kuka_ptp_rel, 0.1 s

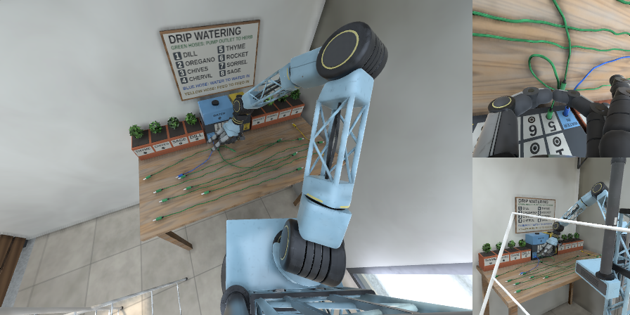R joints 18 45 42 108 -16 34 -90, 669 236 866, -4 33 -94, -43 84 31, 0, tips 0 -10 158, 30 111 168, 0 11 160, -30 111 168. Torso joints 463. Base. Head -2 54. Camera 15 199 1605, 59 -2 -81, -3 -100 0

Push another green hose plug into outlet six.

PTP_REL {A1 -2.96, A2 -1.10, A3 -1.76, A4 0.47, A5 -2.55, A6 -1.39, A7 4.84}
GRIP(12.1)
SET_thumb({thumb_x 0.0, thumb_y -4.8, thumb_z 0.4})
SET_index({index_x 0.0, index_y 4.6, index_z -3.8})
SET_middle({middle_x 0.0, middle_y 3.6, middle_z 0.4})
